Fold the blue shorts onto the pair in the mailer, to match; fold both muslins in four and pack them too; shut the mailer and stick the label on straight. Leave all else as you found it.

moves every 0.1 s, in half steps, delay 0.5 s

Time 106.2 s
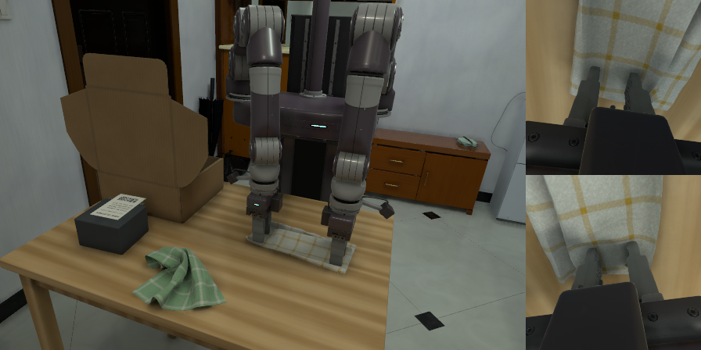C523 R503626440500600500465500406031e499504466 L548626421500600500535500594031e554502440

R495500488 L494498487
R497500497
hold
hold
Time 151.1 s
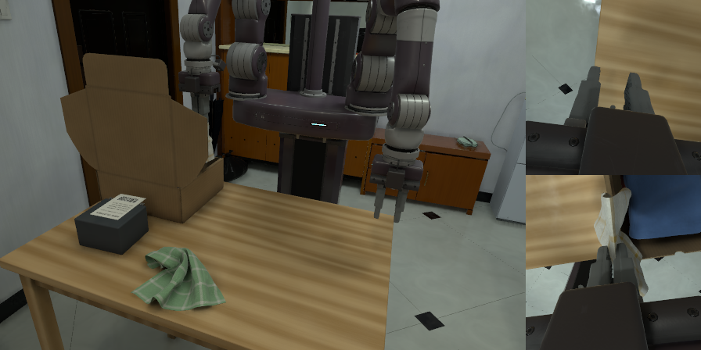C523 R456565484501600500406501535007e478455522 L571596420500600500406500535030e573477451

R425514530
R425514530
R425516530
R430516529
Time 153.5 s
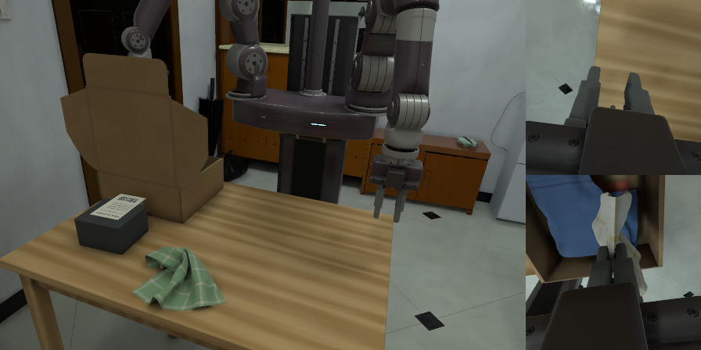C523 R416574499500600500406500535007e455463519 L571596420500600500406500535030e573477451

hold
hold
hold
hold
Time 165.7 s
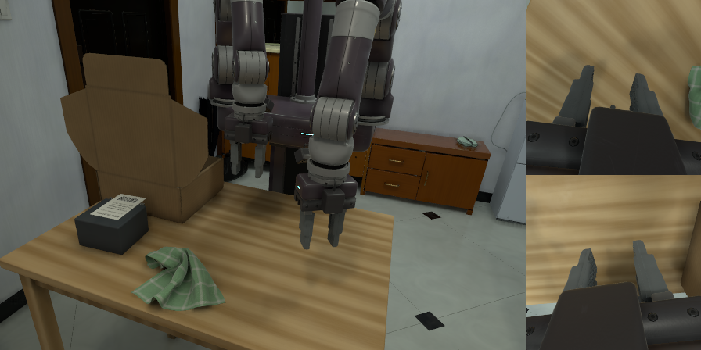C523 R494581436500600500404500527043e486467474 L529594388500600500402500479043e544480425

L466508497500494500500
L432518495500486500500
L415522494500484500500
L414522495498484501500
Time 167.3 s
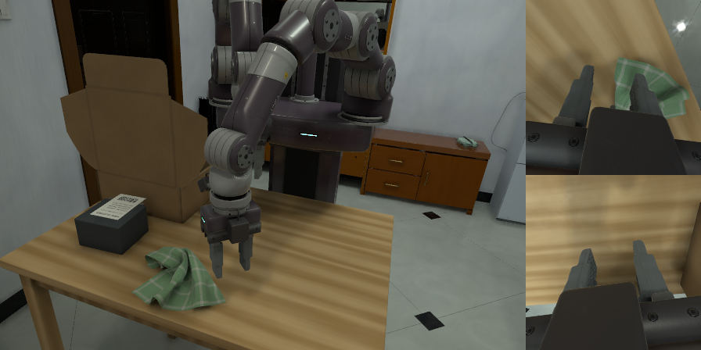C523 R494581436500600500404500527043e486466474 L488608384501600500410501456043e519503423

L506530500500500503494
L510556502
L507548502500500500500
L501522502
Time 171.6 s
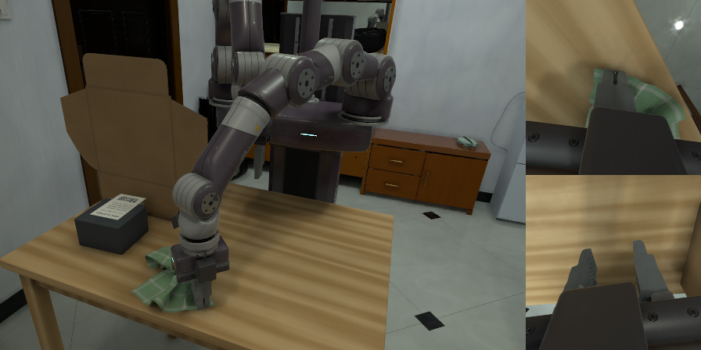C523 R494581436500600500404500527043e486467474 L476626382500600500409500458002e512524421

L544494499500518500500
L544494499500518500500
L544494499500518500500
L544494499500518500500
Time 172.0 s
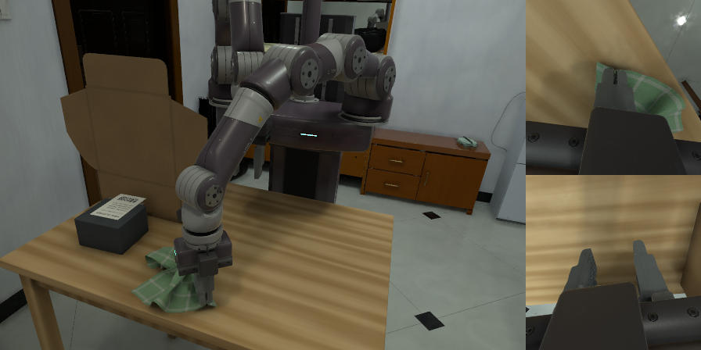C523 R494581436500600500404500527043e486466474 L479622382500600500406500465002e515519421

L544494499499516498500
L543496500499514498500
L541498502502512499500
L541498505502510499500
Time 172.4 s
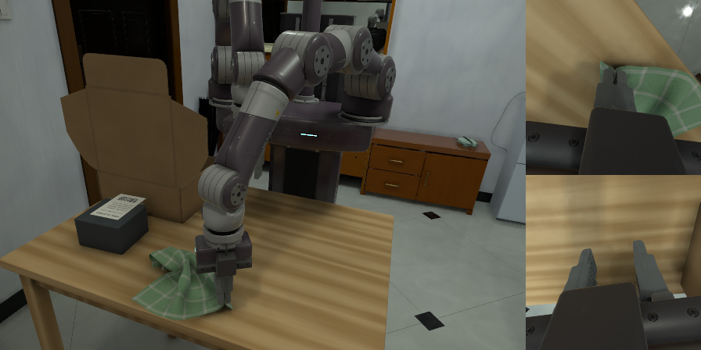C523 R494581436500600500404500527043e486466474 L489622381499600500402499478002e519513419

L541500505500510500500
L539500503499510498500
L542500503500510497500
L541498505500510500500
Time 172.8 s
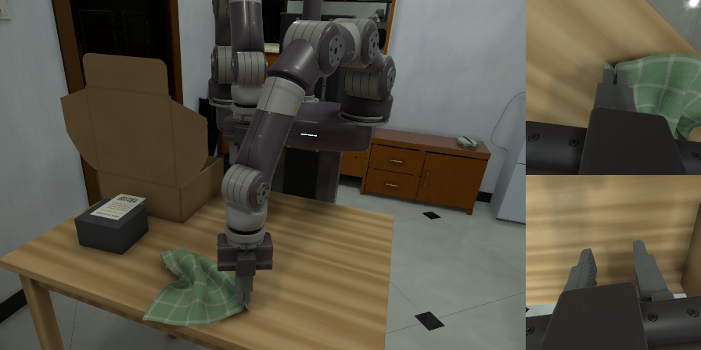C523 R494581436500600500404500527043e486466474 L498621381499600500401499490002e524510417

L541498505500510500500
L541500505500510500500
L538500504500510500500
L524498503
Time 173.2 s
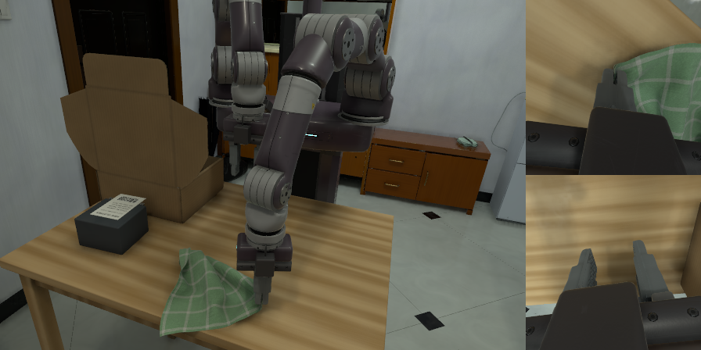C523 R494581436500600500404500527043e486466474 L506621381500600500400500497002e528507416

hold
L501498502
hold
hold
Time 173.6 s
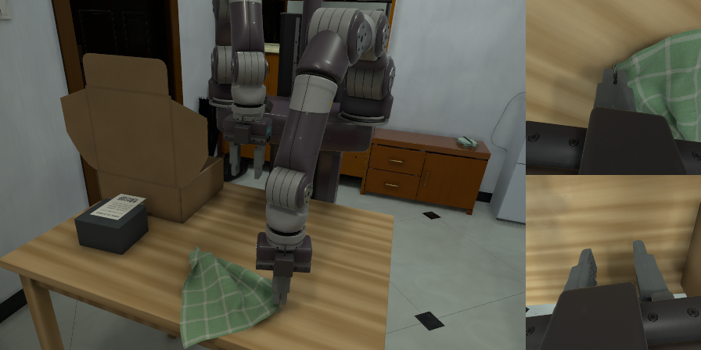C523 R494581436500600500404500527043e486466474 L515621382499600500400499505002e533505415

hold
hold
hold
R498502491500494500500 L514498517499494498500
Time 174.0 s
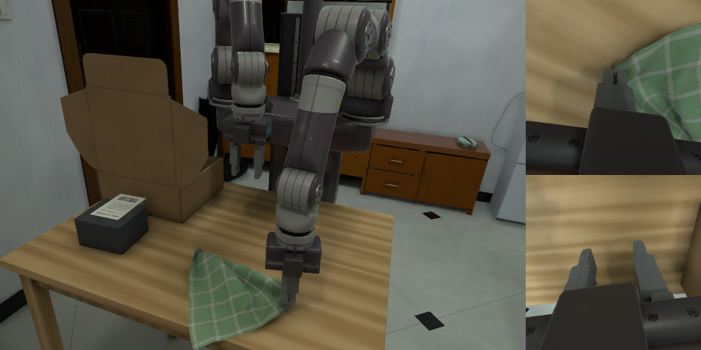C523 R494581436500600500404500527043e486466474 L517621382499600500400499506002e534505415

R499504480500488500500 L529498531500490500500
R499504477500484500500 L534498534500488500500
R499504477500484500500 L536498535500488500500
R498504476500486500500 L536498535500488500500
R498504476499486498500 L533498535502486499500
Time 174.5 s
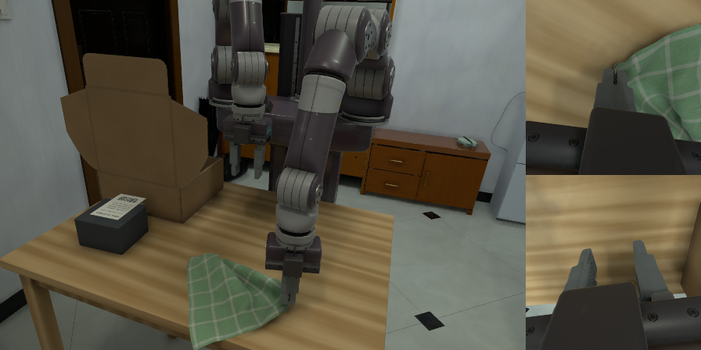C523 R494581435500600500404500527043e486466474 L517621382500600500400500506002e534505415

R498504476499484498500 L534500537502486499500
R498504476498484501500 L534498534500488500500
R495506478498484501500 L534498534500486500500
R493510480500484500500 L533498532500486500500
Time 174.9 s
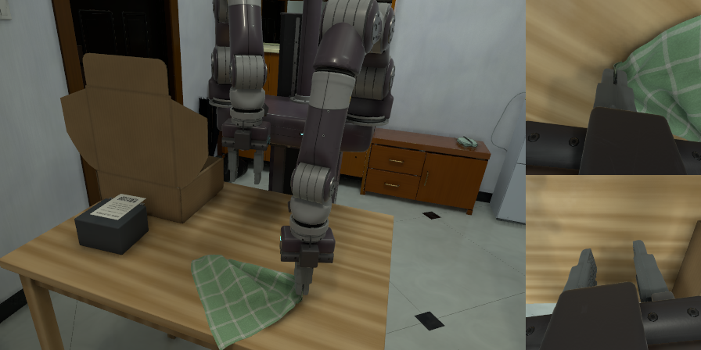C523 R493583430500600500401500516043e486469470 L525621390500600500400500497002e536501416

R492510481500484500500 L533498532502486499500
R492510481499484498500 L533498532502486499500
R493510480497482500500 L533498532500484500500
R493510480498482501500 L534500534500484500500
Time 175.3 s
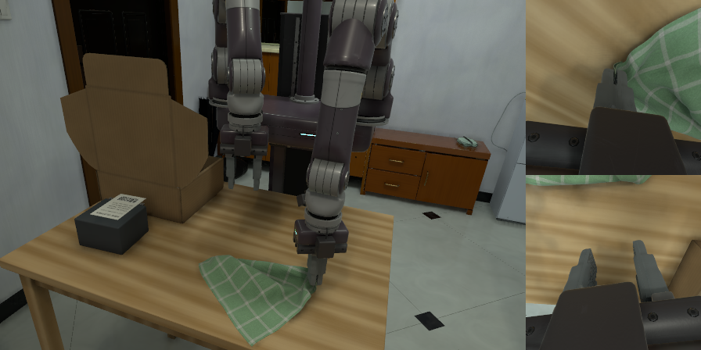C523 R493584424500600500400500502043e486472465 L533621398500600500401500485002e541497417

R492510481500482500500 L534500534500484500500
R493510482500484500500e497512490 L530498532500486500500e512494487
R494506490e498508491 L517498520500492500500e505494488
R497500497e499504496 Le501500492
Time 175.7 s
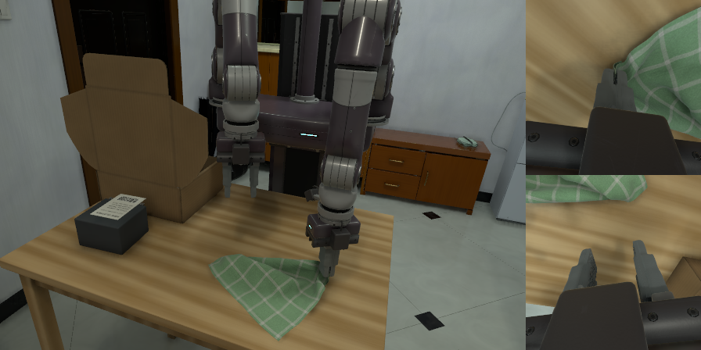C523 R491587419500600500401500490043e485475461 L540621404500600500403500474002e545496418

Re499500498 Le502502499
L500498503
hold
hold
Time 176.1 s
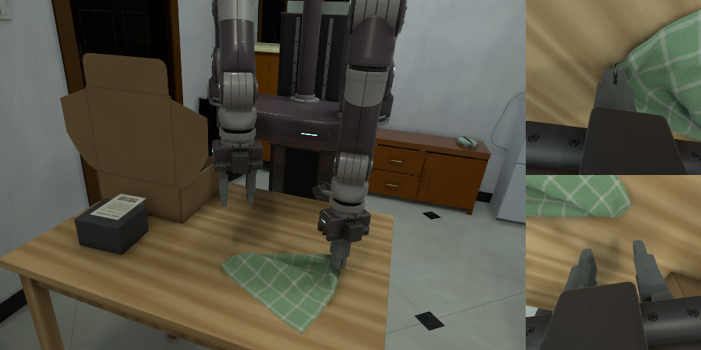C523 R489589415500600500402500479043e484478458 L546621410500600500406500466002e548495417

R518506490499486498500 L505498509500496500500
R537514479496474498500 L509498516500494500500
R545516472496472498500 L510498518500492500500
R546516474496472498500 L510498521500492500500
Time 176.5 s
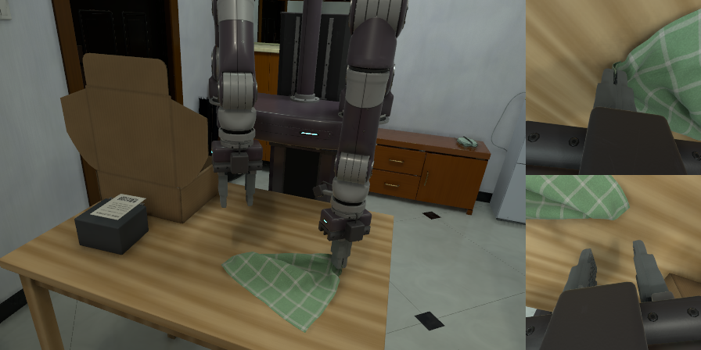C523 R489589415500600500402500479043e484477458 L546621410500600500406500466002e548495417

R545516472496470498500 L510498521500492500500
R543516473496470498500 L508498519500494500500
R543516473497470497500 L510498521500494500500
R545516472496472495500 L510498521500492500500
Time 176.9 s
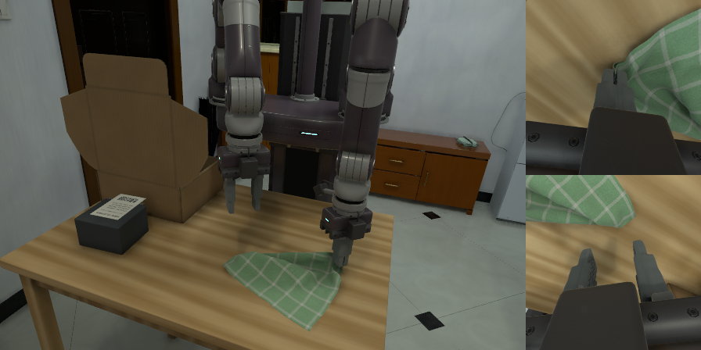C523 R496591411501600499406500465043e487481456 L547621412500600500407500462002e549494417

R547522475495474497500 L508498519500492500500
R549530477495476497500 L510498521502494499500
R549534477497478497500 L510500521502494499500
R549534477497478497500 L510500521500494500500
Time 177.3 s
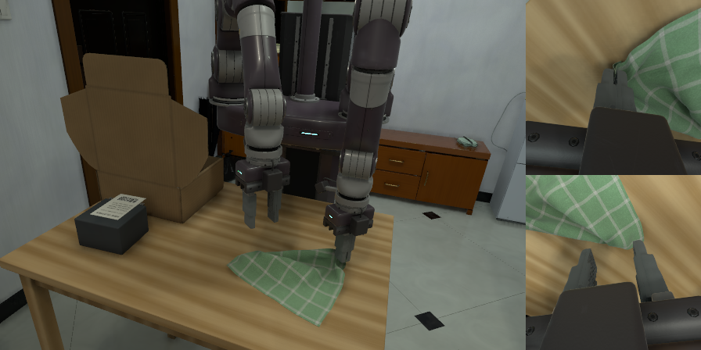C523 R505595405502600497416500445043e493486452 L550621416500600500410500457002e550494418

R549534477496478495500 L508498519500492500500
R547532478496478495500 L508498519500492500500
R550532478496478495500 L508498522499492498500
R546530479496480495500 L508498519499494498500
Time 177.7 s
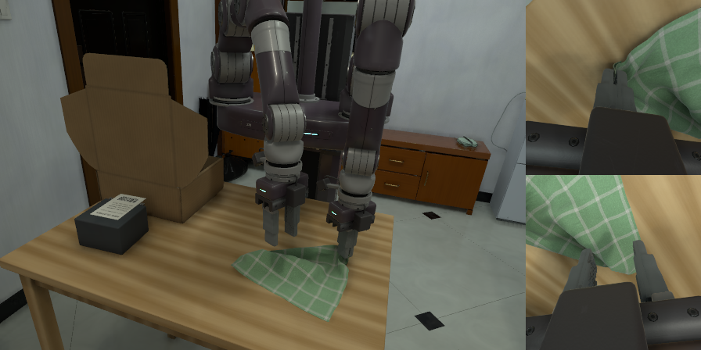C523 R516601399504600496427500431043e498494448 L552621420500600501412500453002e551494418

R526520488497488497500 L505498512500496500500
hold
L498498504
hold
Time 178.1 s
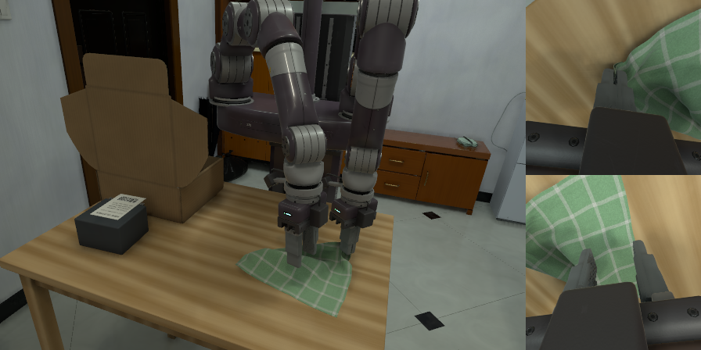C523 R525608394507600495438501421043e502502445 L554621424500600500414500448002e552495418

R500498503
hold
R513508497498494501500
R534528487498484501500
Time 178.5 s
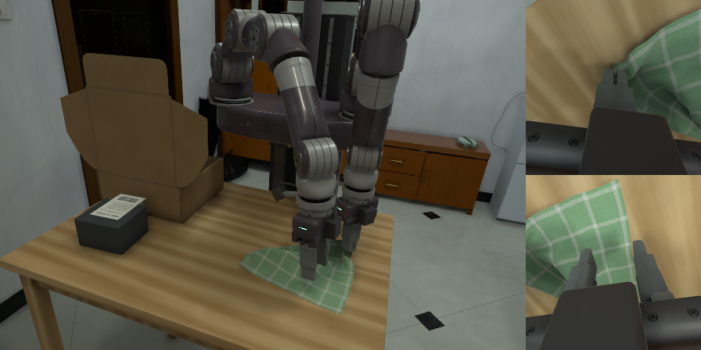C523 R530612392509599495444501417043e505508443 L555621425500600500416500446002e552495418

R551544480501478502500
R559548476501476502500
R545540482500480500500
R520524493
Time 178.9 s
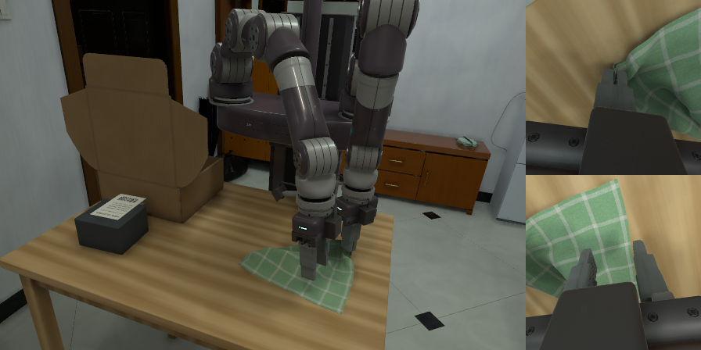C523 R531612391509599494446500416043e506509443 L555621426500600500416500446002e552495418

R503512500
R500508503
R500510503
R500510503
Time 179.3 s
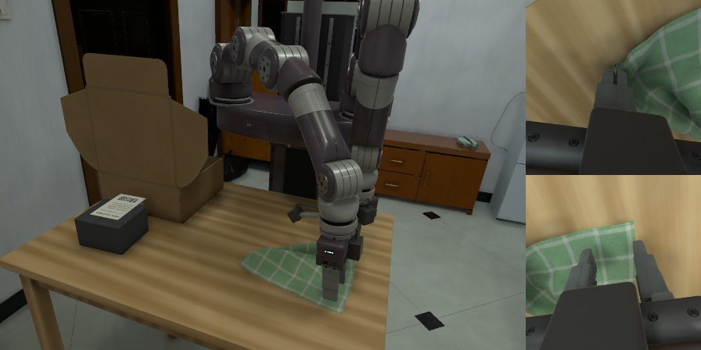C523 R542622387508600497460501408043e512526441 L555621425500600500416500446002e552495418

R498510501
R498508501
R500506503
hold
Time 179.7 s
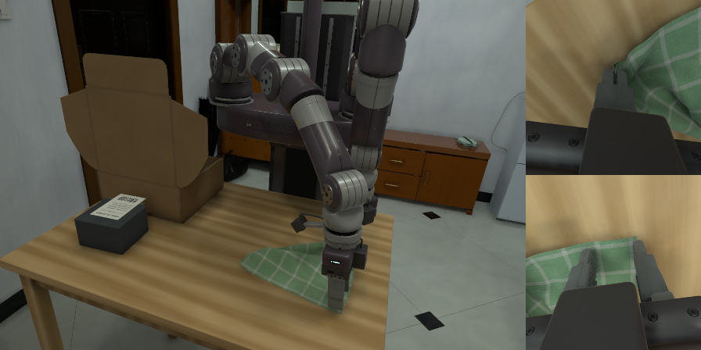C523 R543624387508600497460500408043e512529441 L554621426500600500416500446002e552495418

hold
R500504506500500500494
R501504507500500500490
hold
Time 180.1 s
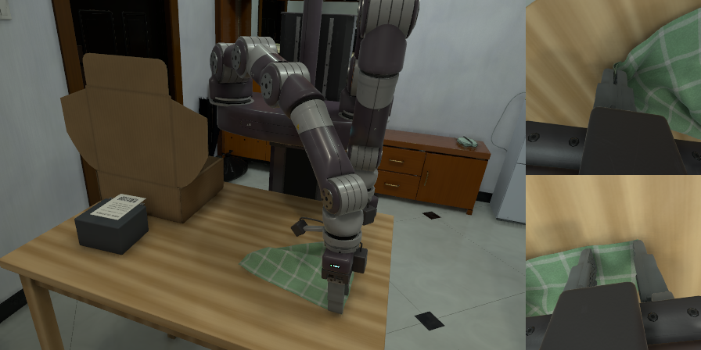C523 R543626387508600496460500408043e512531441 L555621426500600500416500446002e552495418

R499504508502500499497
R501504510
R501504510502500499496
R501504510
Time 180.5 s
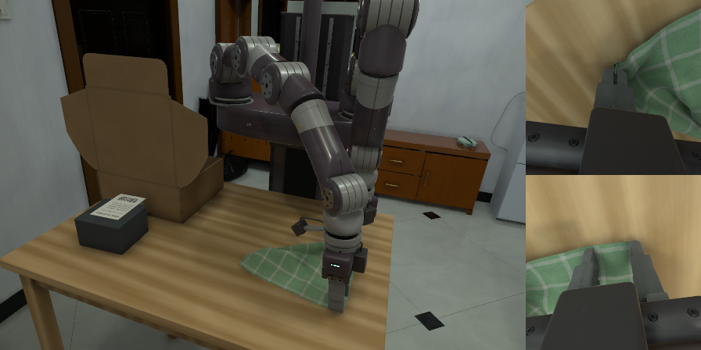C523 R543626387508600496460499408033e513530441 L555621425500600500416500446002e552495418

R501504510501500502496
R501504510
R501504510502500499496
hold
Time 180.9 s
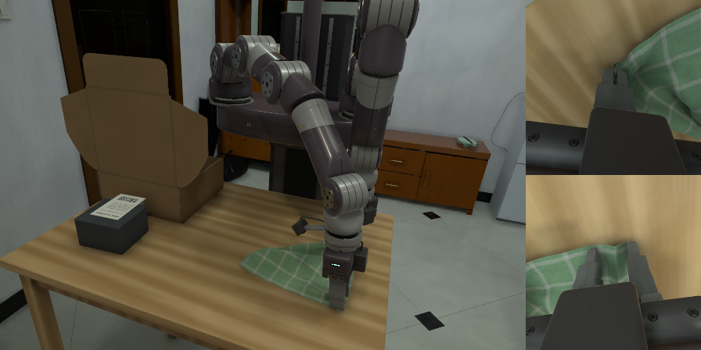C523 R543626387508600496460500408027e513530441 L555621426500600500416500446002e552495418

R499504508502500499495
R501504510
R501504510500500500497
R501504510
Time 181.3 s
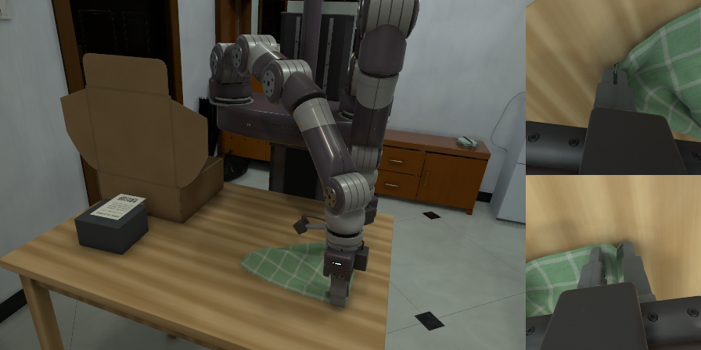C523 R544626388507600496460499408019e513530441 L555621426500600500416500446002e552495418

R501504510502500499497
R499504508
R498504510500500500497
hold
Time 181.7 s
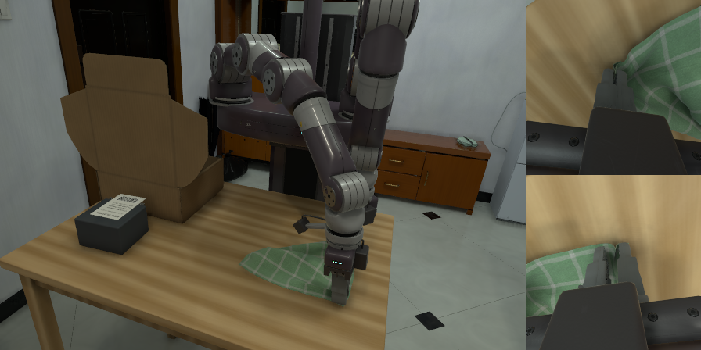C523 R544626389508600496461500408012e513529441 L555621426500600500416500446002e552495418

R499504508
R501504510
hold
hold
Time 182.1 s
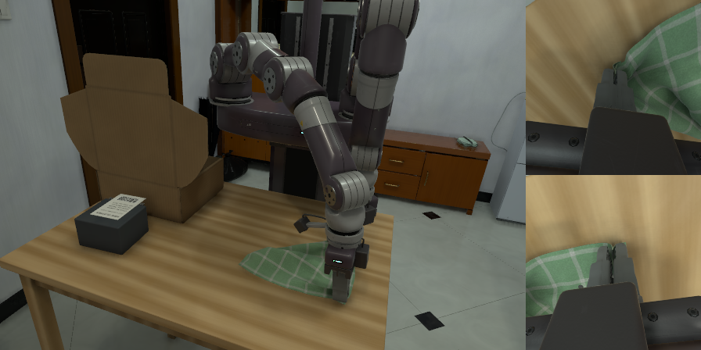C523 R545626390508600496461500408002e514528442 L555621426500600500416500446002e552495418

hold
hold
hold
hold
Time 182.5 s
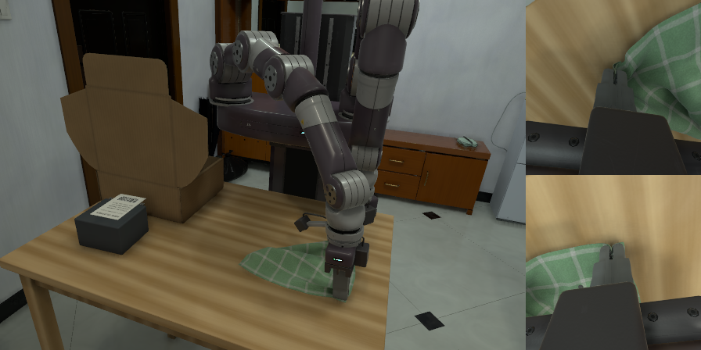C523 R545626391508600496461499408002e514527442 L555621426500600500416500446002e552495418

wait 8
R488486508503504500500 L497484500499500498500
R478466511501510502500 L495470497496498498500
R472450508501512502500 L493462498
R471448509501510502500 L493462498497498500500
R472448508503510503500 L493464498497496497500
R474450507503510503500 L495466497497496497500
R473450505503512503500 L495464497e540488663
R471452506501512502500e485454507 L493464498499498498500e543490664
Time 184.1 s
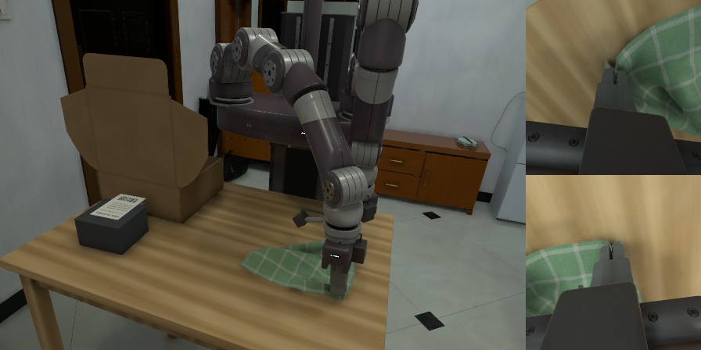C523 R543623392507600496458500409002e513523442 L554618425501600499416500446002e552492420

R468452512500516500500e491470502 L503450495496502493500e528478618
R465450509497522500500e490480506 L497448487493508492500e503466537
R458460507499526498500e485490513 L486458483497512497500e493466504
R457458505499528498500e483486514 L482460482499512498500e494468505
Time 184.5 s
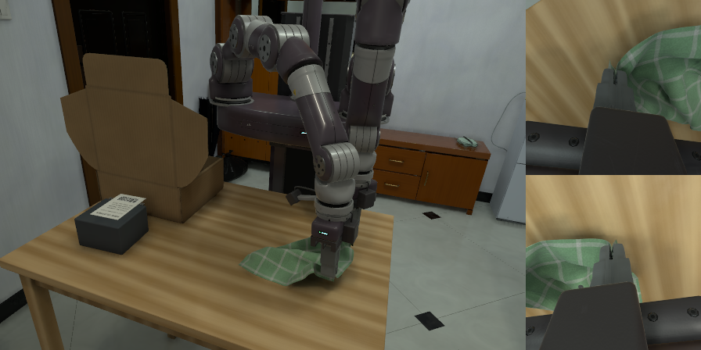C523 R536611393506600497450500413002e509510444 L552610424501600497417499444002e552483431

R460456508499526498500e485484516 L484460485499512498500e496470511
R459454511496526498500e483488514 L484456487497512497500e495470510
R461454513496526498500e483490517 L485456489497512497500e495468507
R459454511497526497500 L483458486497512500500
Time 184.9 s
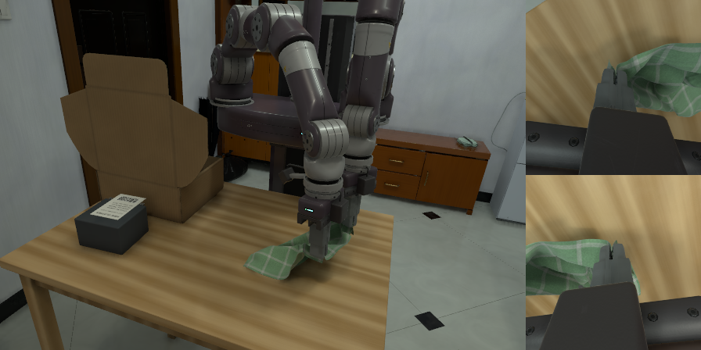C523 R530602394505600496438500421002e504502448 L551601422503600494415499447002e555477446

R460456508499526498500 L484460485497512500500
R461458507499528498500 L483458483497514497500
R461456504496530498500 L479456476496518498500
R461456504494532500500 L477458467494522500500
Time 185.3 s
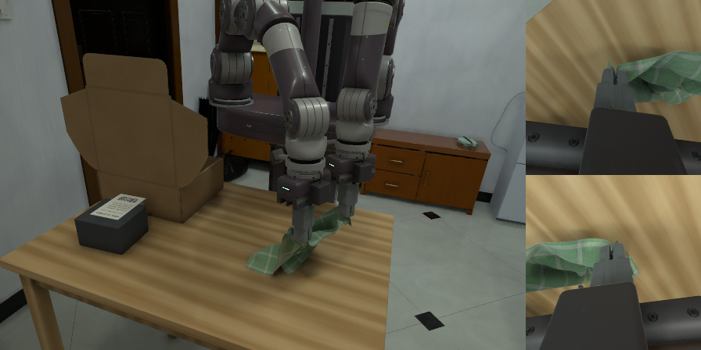C523 R522594395505600494426500433002e499498452 L548594419504600493411500454002e555472448

R461458504494532500500 L474460464493526498500
R460458503494532500500 L473458462493526498500
R460458503494532500500 L474458464492526499500
R462458501493532498500 L474458464492526499500
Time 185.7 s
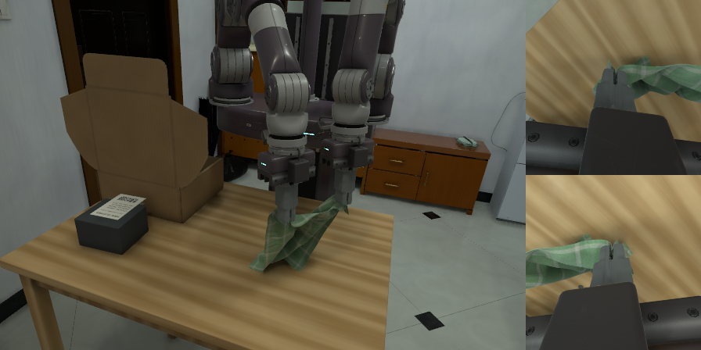C523 R513584397506599490413500452002e492489459 L544583414504599490407500464002e555465452

R461458504493532498500 L474458464493526498500
R463460503494532500500 L475458461493526498500
R469464498493534501500 L475464456492528499500
R478470493491534502500 L477470449490530501500
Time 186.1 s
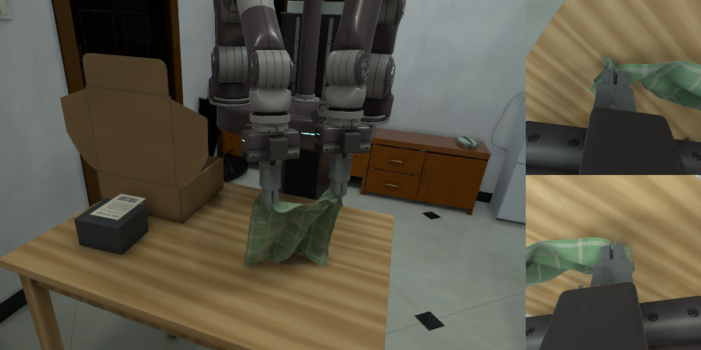C523 R504575397504599484404500474002e488482465 L539575406503599485402500482002e555463454

R482470489490534503500 L477472446490530503500
R484470490491534502500 L477472446490530503500
R484470490491534502500 L477470446489530502500
R482474492491532502500 L478472450490528501500
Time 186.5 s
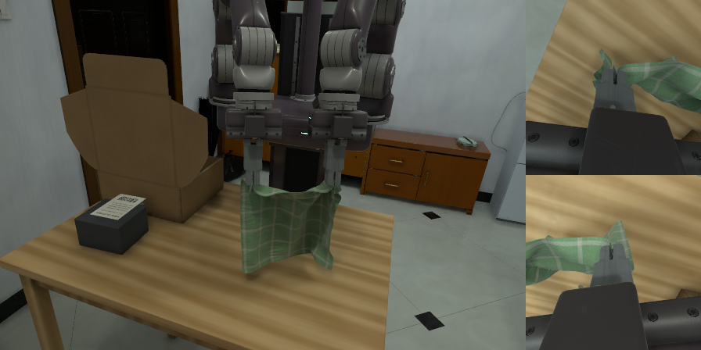C523 R496566397501598479400500498002e485477470 L533566398500598479400500502002e554461454

R489484496494520502500 L485482471493518501500
hold
hold
R500498503
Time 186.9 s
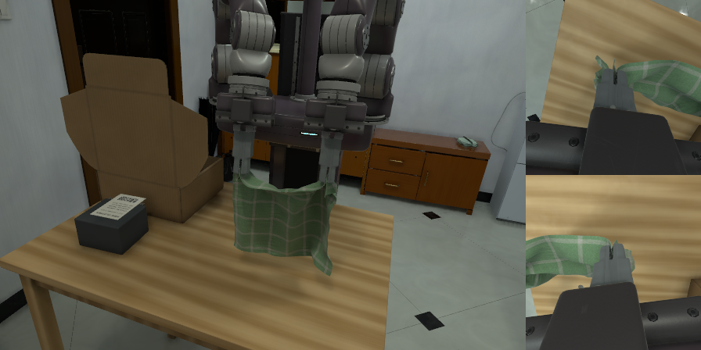C523 R492560395494596473403500523002e485475472 L528561386493596474403499524002e554461450

hold
hold
hold
hold
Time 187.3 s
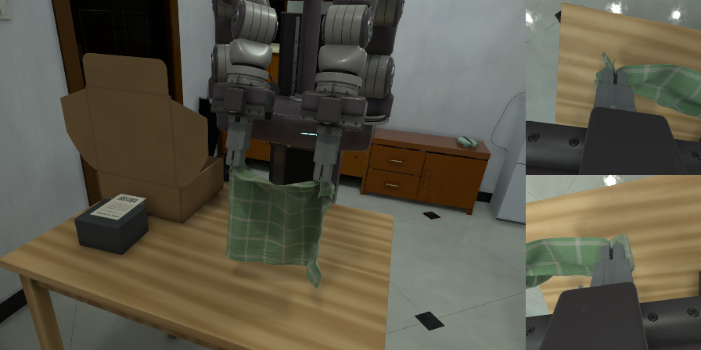C523 R490558393489595471406500535002e485475472 L526558380489595471406500535002e554462448

hold
hold
hold
hold
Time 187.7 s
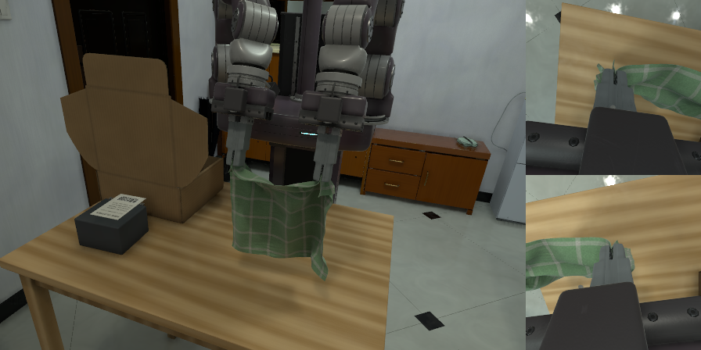C523 R490558393489595471406500535002e485475472 L526558380489595471406500534002e554462448

hold
hold
hold
hold
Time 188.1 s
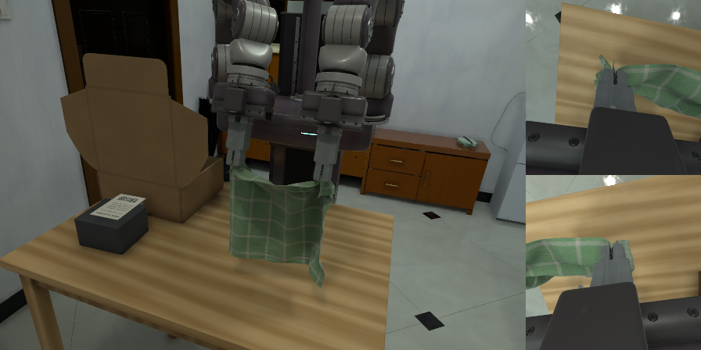C523 R490558393489595471406500535002e485475472 L526558380489595471406500534002e554462448

R497500500 L497498500
R485504486494500502500 L487504485494500502500
R472510471490500503500 L474512470490500503500
R466516463485500505500 L467516462488502505500
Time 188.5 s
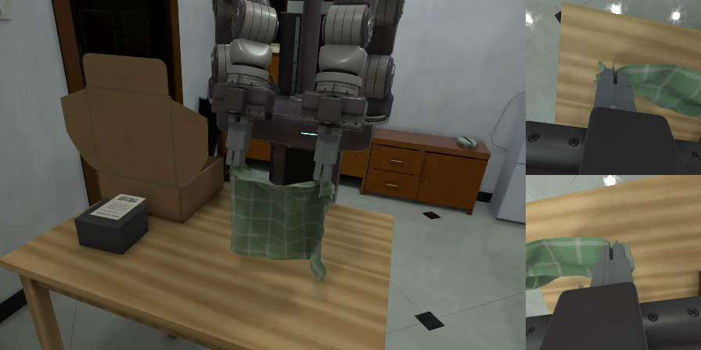C523 R490558393489595471406500535002e485475472 L526558380489595471406500534002e554462448

R465514462485500505500 L466514461487502506500
R466512463487500506500 L466512463484500506500
R466514463487500506500 L467512465484500506500
R465514462485500505500 L466512463487500506500
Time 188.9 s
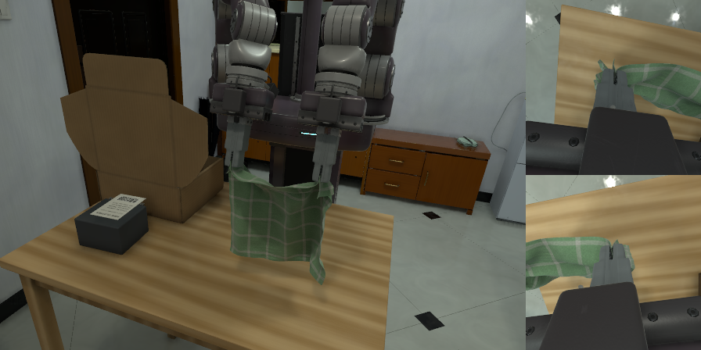C523 R488558391488594469406500535002e484476471 L524558378488594468406500534002e552463446

R467514468485500505500 L471514467488500505500
R484516493494500502500 L487518490494500502500
R503518521502500499500 L503520521502500499500
R513518534506500498500 L512520535506500498500
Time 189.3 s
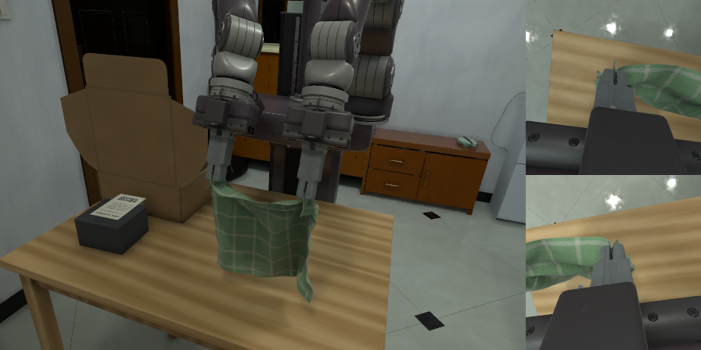C523 R481562382485591460406500535002e483480467 L517562369485590460406500535002e548467441

R513520536509500498500 L514520538509500498500
R512522535510500497500 L512522535509500498500
R513522534509500495500 L510522533510500497500
R513520536507500496500 L513520536509500495500
